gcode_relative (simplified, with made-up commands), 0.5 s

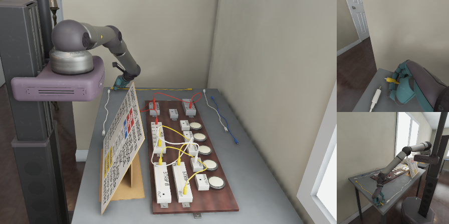R 146 682 797, -53 0 -85, 0 100 0, 2, tips 18 33 106, 19 57 108, 6 43 75, -10 40 66, -22 39 60. Base. Camera 265 -984 1510, 12 88 -46, 99 -10 6

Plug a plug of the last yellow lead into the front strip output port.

G91 G1 X21.1 Y-4.7 Z16.5 A-0.9 B-0.7 C0.1 S0.0
M100 (thumb) 0.0 5.8 -1.6
M100 (index) 0.8 -5.8 -3.2
M100 (middle) 0.1 0.1 -4.2
M100 (ring) 0.0 -0.1 -4.1
M100 (little) 0.1 0.0 -4.2
